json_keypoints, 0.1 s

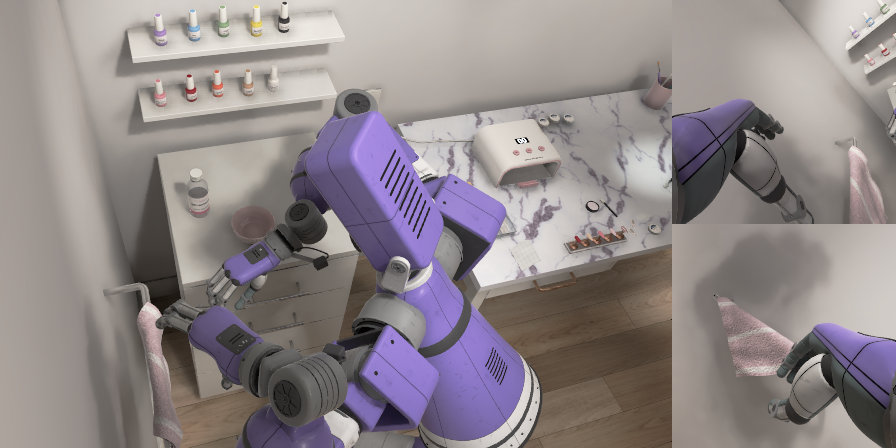R 384 141 990, 15 48 -86, 43 75 50, 30, tips 15 24 124, 21 69 125, 4 70 125, -13 69 122. L 285 347 1268, 45 6 -89, -87 28 -42, 96, tips 15 12 123, 21 -106 124, 4 -106 125, -13 -107 122. Camera 16 651 2078, 21 -58 -79, -88 -46 11
{"right": {"points": [365.7, 83.9, 1093.6, 373.5, 122.6, 977.5, 395.1, 160.3, 1002.3], "thumb": [14.7, 24.3, 124.1], "index": [20.8, 68.9, 125.3], "middle": [3.9, 69.6, 125.2], "ring": [-12.6, 69.5, 121.5]}, "left": {"points": [231.4, 340.5, 1375.1, 235.0, 363.3, 1243.9, 335.4, 331.4, 1292.3], "thumb": [15.1, 12.0, 123.1], "index": [21.1, -105.7, 124.2], "middle": [4.0, -106.2, 125.3], "ring": [-12.5, -106.9, 121.5]}}

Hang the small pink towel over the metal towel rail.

{"right": {"points": [371.5, 66.1, 1103.5, 378.9, 104.3, 987.2, 400.6, 142.2, 1011.9], "thumb": [14.4, 23.6, 124.4], "middle": [3.8, 70.2, 125.4], "ring": [-12.7, 69.4, 121.4]}, "left": {"points": [231.5, 340.5, 1374.8, 235.0, 363.4, 1243.6, 335.5, 331.4, 1291.9]}}
